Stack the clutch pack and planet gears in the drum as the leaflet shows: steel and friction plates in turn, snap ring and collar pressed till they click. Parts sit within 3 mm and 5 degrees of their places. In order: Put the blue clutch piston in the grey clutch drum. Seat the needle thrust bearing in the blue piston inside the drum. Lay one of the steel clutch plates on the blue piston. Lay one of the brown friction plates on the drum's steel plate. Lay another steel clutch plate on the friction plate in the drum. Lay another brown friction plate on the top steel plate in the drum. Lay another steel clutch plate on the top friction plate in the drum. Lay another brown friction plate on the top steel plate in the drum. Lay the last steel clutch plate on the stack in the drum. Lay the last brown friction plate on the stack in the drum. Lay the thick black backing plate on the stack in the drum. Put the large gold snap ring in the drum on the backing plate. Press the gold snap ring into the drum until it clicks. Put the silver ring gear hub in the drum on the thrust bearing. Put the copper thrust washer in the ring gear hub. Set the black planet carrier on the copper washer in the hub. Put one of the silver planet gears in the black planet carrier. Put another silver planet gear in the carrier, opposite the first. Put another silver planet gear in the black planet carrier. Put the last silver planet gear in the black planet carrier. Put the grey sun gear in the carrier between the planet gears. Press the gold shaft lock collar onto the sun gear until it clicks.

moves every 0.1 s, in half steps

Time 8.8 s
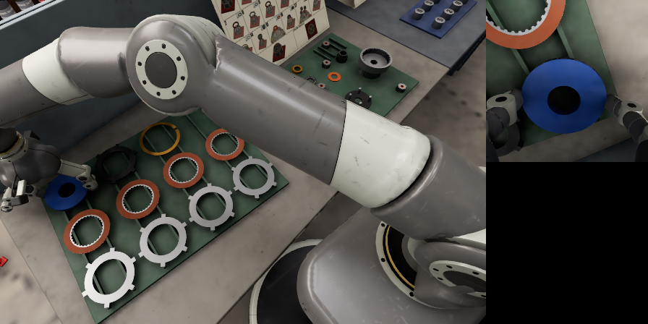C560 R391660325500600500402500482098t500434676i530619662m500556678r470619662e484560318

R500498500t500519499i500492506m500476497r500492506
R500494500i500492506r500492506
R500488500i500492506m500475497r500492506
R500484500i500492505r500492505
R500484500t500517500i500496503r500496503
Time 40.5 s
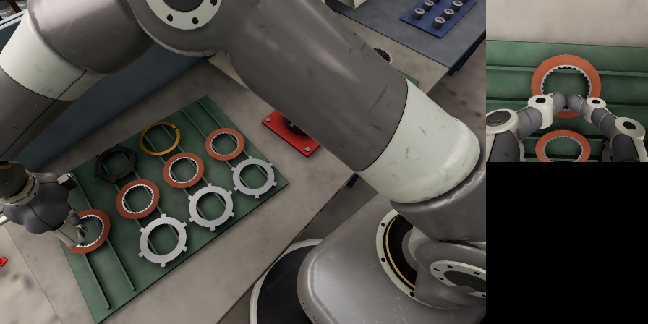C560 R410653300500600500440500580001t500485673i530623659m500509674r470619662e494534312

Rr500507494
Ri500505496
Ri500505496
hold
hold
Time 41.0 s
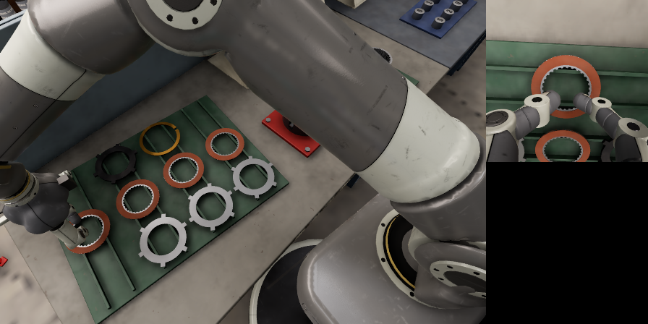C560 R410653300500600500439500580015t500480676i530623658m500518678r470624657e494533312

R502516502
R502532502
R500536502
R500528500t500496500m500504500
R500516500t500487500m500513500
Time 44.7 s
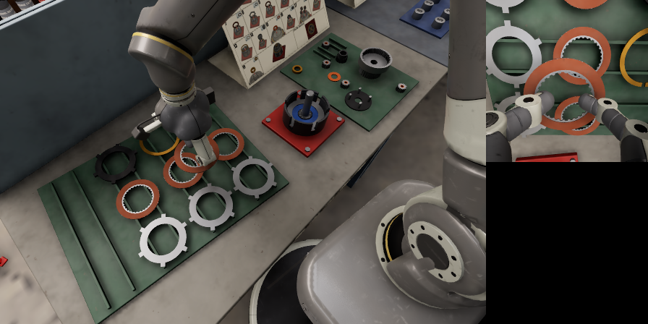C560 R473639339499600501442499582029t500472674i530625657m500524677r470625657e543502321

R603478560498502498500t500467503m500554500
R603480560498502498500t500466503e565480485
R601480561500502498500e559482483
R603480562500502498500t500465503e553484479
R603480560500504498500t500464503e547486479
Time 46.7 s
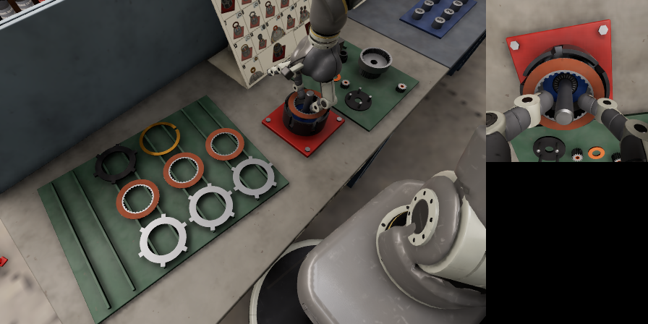C560 R543644381500600500446500584029t500471674i530625657m500524676r470625657e577501325

hold
R500500500t500459502
R500502502
R500508502
R500512500
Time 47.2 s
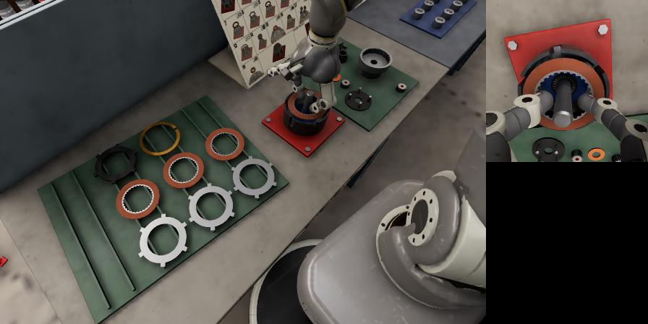C560 R542646381500600500446500584029t500471674i530625657m500523676r470625657e577502326

R500514500
R500514500
R500518500
R500520500t500481504m500525505
R500516498t500496503m500506503
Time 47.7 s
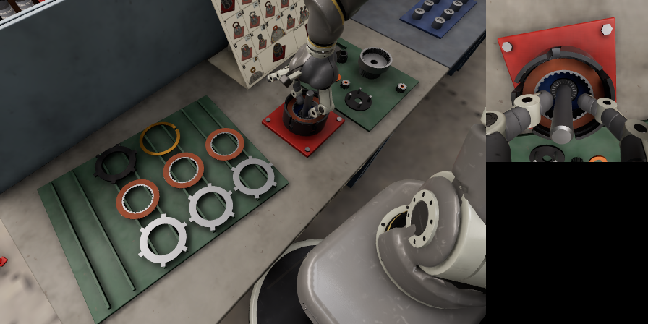C560 R542650381500600500446500584029t500470674i530625657m500523676r470625657e576504329

R500508498t500500502m500501502
R502506498t500502501m500500501
R502506498t500504501m500499501
R502506498t500500501m500500501
R500506498t500510497i500498502m500485495r500498502
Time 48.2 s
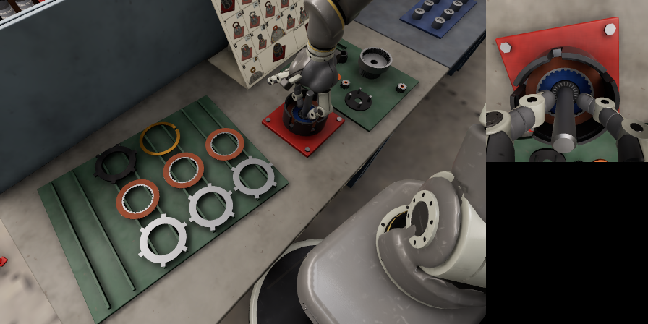C560 R543652380500600500446500584025t500473676i530625657m500522678r470625657e576504330

Rt500520492i500494505m500470487r500494505
Rt500502500i500500499m500502501r500500499
Ri500502498m500507502r500502498
Rm500508502
R500496500m500505501
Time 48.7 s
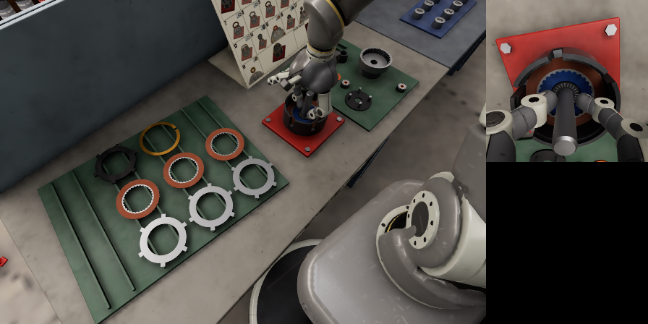C560 R543652380500600500446500584023t500476676i530625657m500522678r470625657e576505331

R500480500m500501500
R500458500
R500436500m500499500
R500422500
R498426498
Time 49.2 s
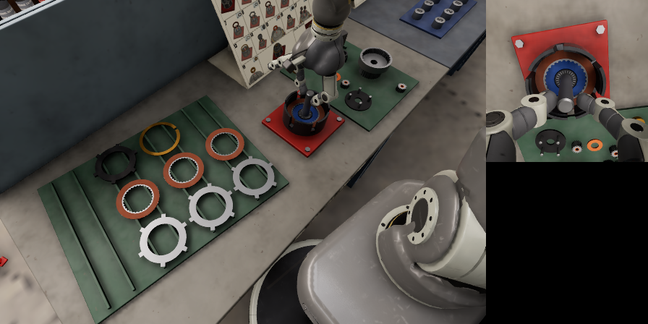C560 R543637380500600501446499584023t500476676i530625657m500522678r470625657e576498320

R492438492
R473458475
R452474455
R433490438498498500500
R422502428
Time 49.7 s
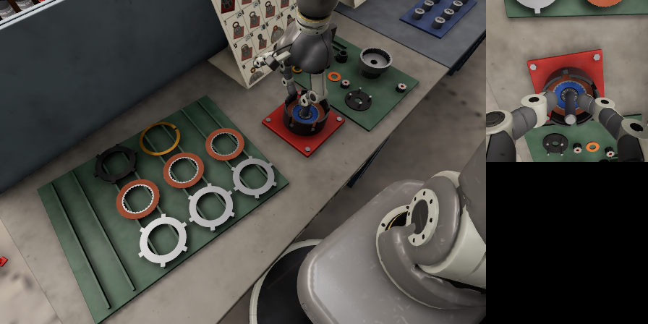C560 R531629369500600500445500584023t500476676i530625657m500522678r470625657e571493309

R418512421500498502500e477494483
R418516421500496502500
R420518424
R418518423
R418518421498498500500
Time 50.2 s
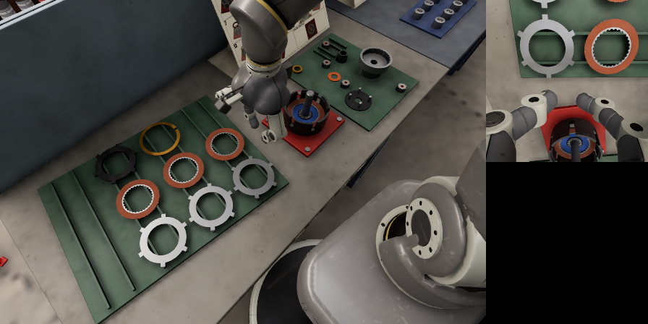C560 R508633347501600501444500583023t500476676i530625657m500522678r470625657e563492306

R418518421
R418520421500496502500
R420518424
R420518424e455516520
R418518421498498502500
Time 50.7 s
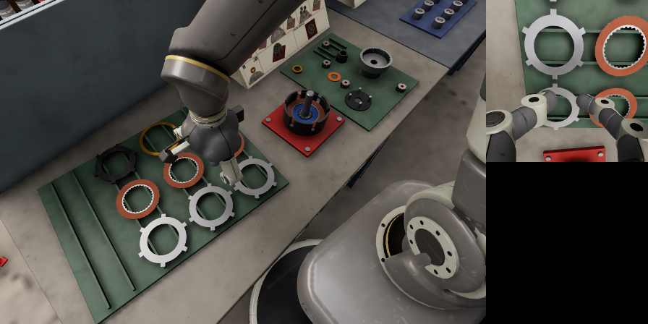C560 R485639325500600501442500581023t500476676i530625657m500522678r470625657e551495310

R418518421
R418518421500498502500
R420520422500496502500
R422524426
R426532430500498502500
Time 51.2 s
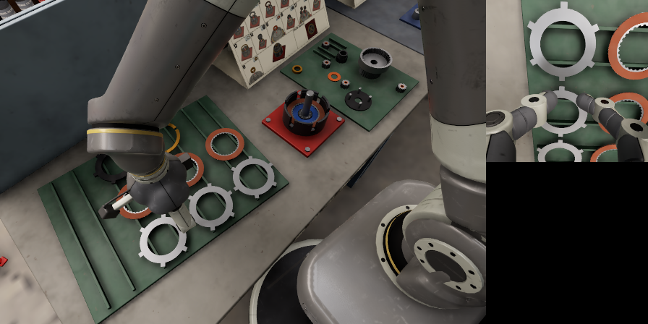C560 R463645304500600500440500580023t500476676i530625657m500522678r470625657e532502312

R433538436500498502500t500503500m500497500e428538502
R454538455t500506498i500498502m500491497r500498502
R477534479t500502500i500499500m500498500r500499500
R492520494t500508497i500497503m500489496r500497503
Rt500499501i500501499m500503502r500501499
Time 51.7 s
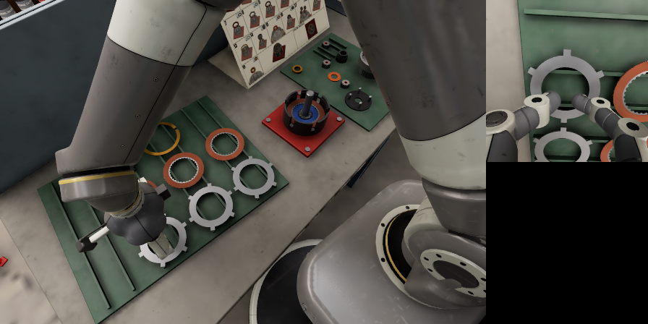C560 R454653295500600500440500580013t500480675i530623658m500516677r470623658e517510312

hold
Rm500506502
R502502500i500503497r500503498
R502516500
R502528502r500502498
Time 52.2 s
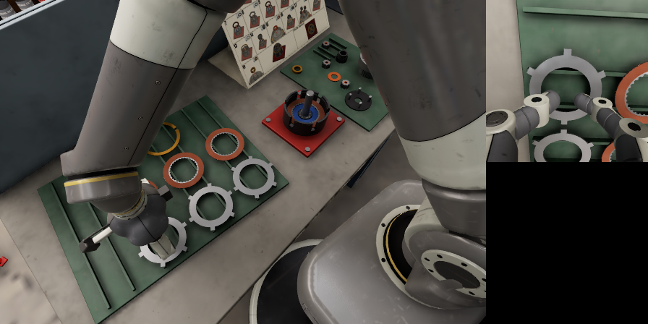C560 R455656295500600500440500580017t500479676i530622659m500519678r470624657e517511312

R502532502
R502526500500498500500t500496500m500504500
R500514500t500487500m500512500
Rt500487500m500513500
R500500502
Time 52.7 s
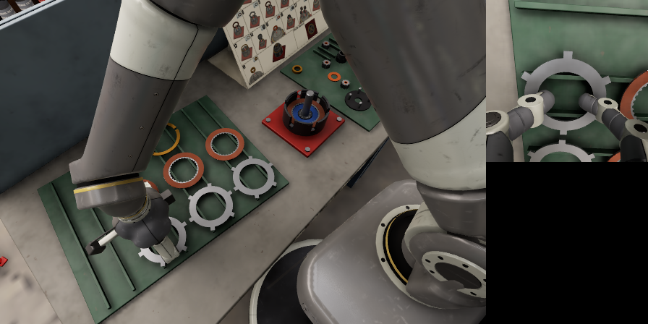C560 R454660296500600500439500579030t500472675i530622659m500525677r470625657e514513313

R500500502t500492500m500509501
R500502502t500492501m500511502
R500502502t500491501m500512502
R500500502t500491501m500514503
R498500504t500490501m500516503
R500498502t500489501m500517503
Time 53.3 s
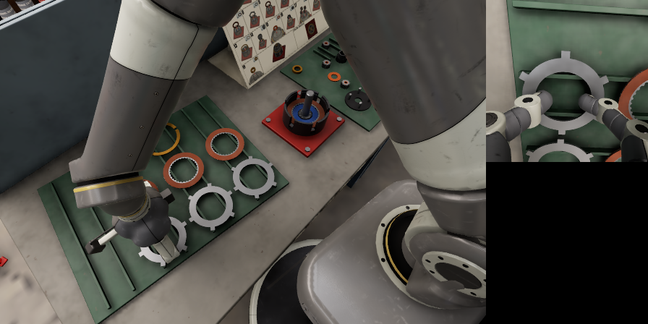C560 R454660296499600500439499579031t500470675i530622659m500524676r470625657e514513313

R500496502t500489502m500519504
R500492500t500488502m500521504
R500486500t500487503m500522504
R500484500t500486503m500524504
R500486500t500484503m500525504
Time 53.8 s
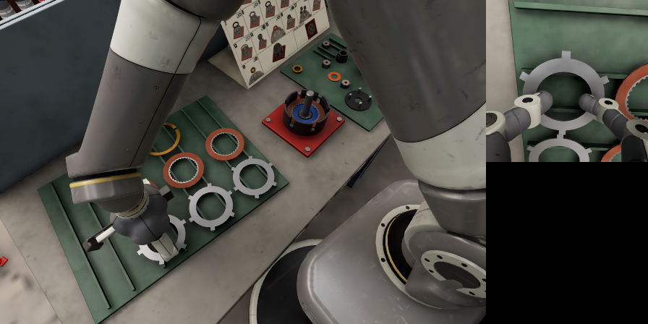C560 R454657296500600500439500579032t500470674i530622659m500525676r470625657e515512313

R500492500m500527504
Rt500482503m500528504
Rt500481503m500529504
Rt500480504m500531504
R502496500t500479504m500532504
R511486511t500478503m500534503
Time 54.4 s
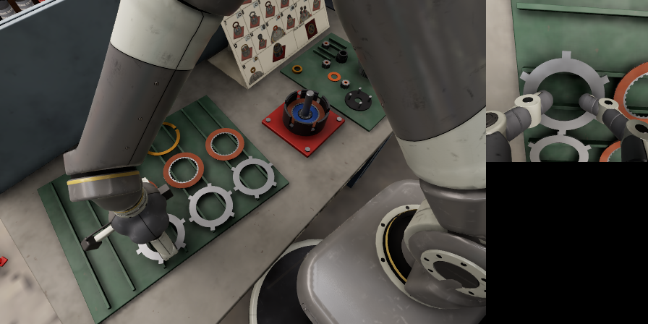C560 R454656297500600500439500579032t500470675i530622659m500525677r470625657e516512313

R527472523t500477503m500535503
R550464545500498500500t500476503m500537503
R567464564t500475503m500538503e575466518
R578468576498496500500t500474503m500540503
R582472579t500473503m500541503
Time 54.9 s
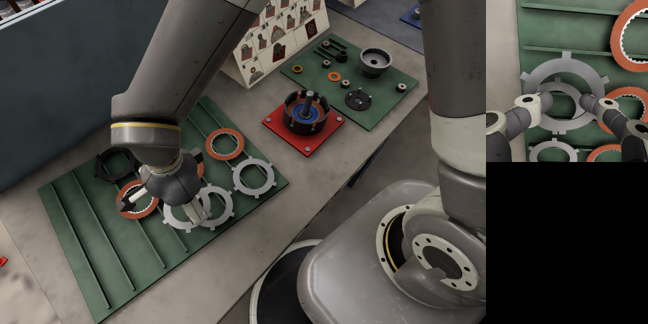C560 R471647313499600500437500578032t500470675i530623659m500525677r470625657e533503316

R582474579500496498500t500472503m500542503
R582474577m500544502
R584474579500498498500t500471503m500545502
R584474579500496498500t500470502m500547501
R584476579m500548501
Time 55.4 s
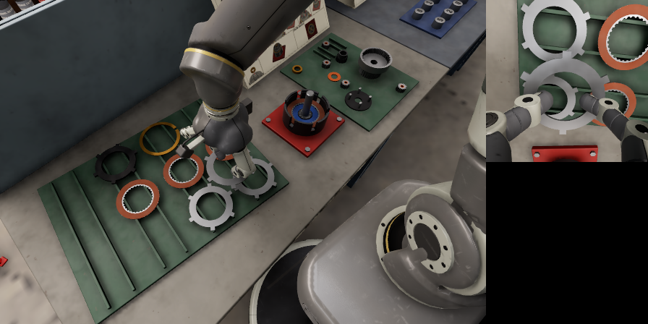C560 R494640334499600500434500575032t500471675i530623659m500526677r470625657e553496313

R582476579500498498500t500469502m500549501e557488489
R582474579500496498500m500551501e553490489
R584474581t500468502m500552500e545492488
R582474579500496498500t500467502m500553500
R582476579m500554499
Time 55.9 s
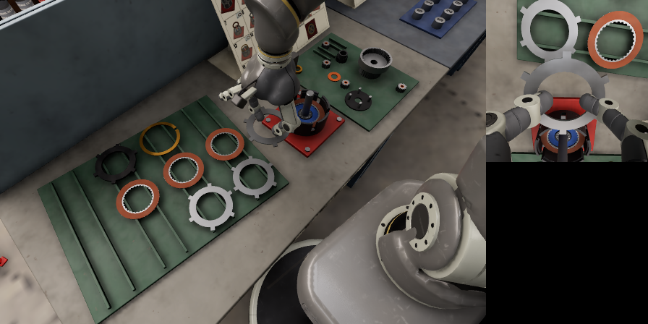C560 R517633356500600500432500573032t500471674i530623659m500526677r470625657e567493310

R584476579500498500500t500466502
R584478579500496500500t500465502
R582486577502496498500
R576496572502498498500t500464502
R557512555500498498500e530518534
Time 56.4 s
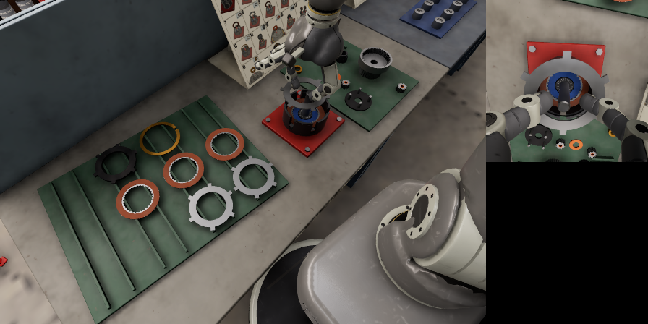C560 R539629377499600500430500571032t500471674i530623659m500526677r470625657e576495312

R536528534t500463502e526520539
R515546517
R502554504t500462502m500554500
R498552498
R498542498t500462502
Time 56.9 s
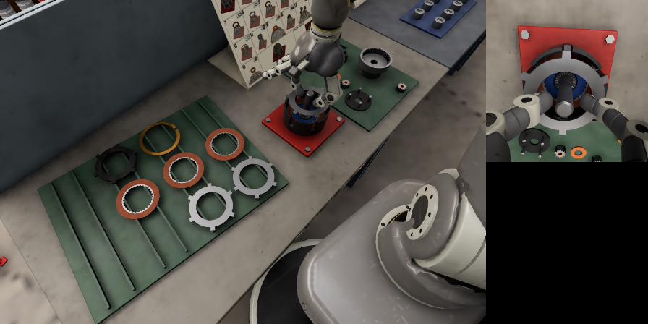C560 R542642381500600499430501571032t500470674i530623659m500525677r470625657e580501324

R498524498t500461502
hold
Rt500460502
hold
R500500500
hold
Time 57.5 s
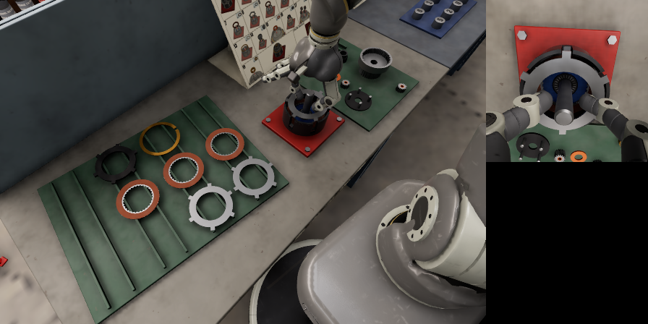C560 R542644380500600500429500571032t500470674i530623659m500525677r470625657e580502326

R500502500t500460502
R500504500500498500500t500459502
R500508502
R500512500
R500514500
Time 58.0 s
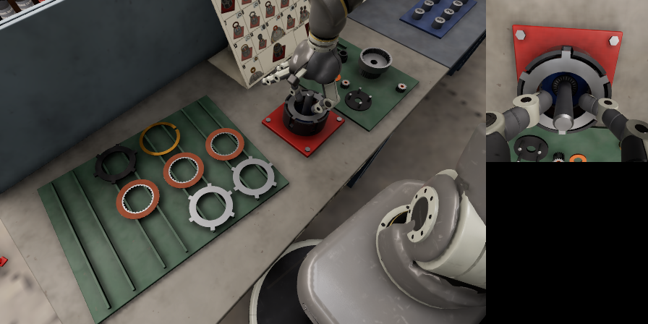C560 R542647381500600500429500570032t500470674i530623659m500525677r470625657e580503327

R500514500
R500518500
R500520498t500487504i500502498m500518505
R500514498t500498503m500504503
R502506498t500501502m500500502
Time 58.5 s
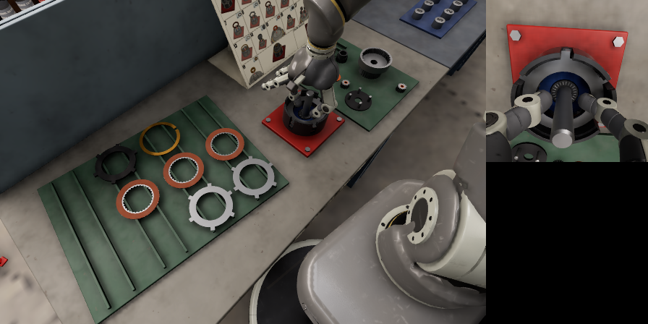C560 R542651381500600500429500570031t500470676i530622659m500524678r470625657e579505330

R502506498t500504501m500499501
R502508498t500502499m500496499
R500506500t500513496i500500499m500480493r500496504
R500504498t500522492i500496503m500468486r500493506
Rt500501500i500498502m500504501r500498502
